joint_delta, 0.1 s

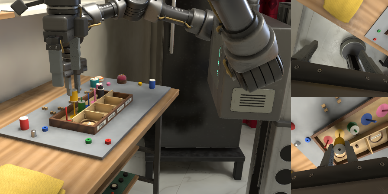R joints 109 -5 -124 54 -71 36 1, 643 -74 128, 0 0 -100, -52 -85 0, 29. L joints -29 147 36 89 -82 47 125, 499 405 352, 0 0 -100, 0 -100 0, 110. Torso joints 636. Camera 284 1044 549, 7 -93 -36, -100 -8 2

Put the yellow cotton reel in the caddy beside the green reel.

R498501498499502499499471
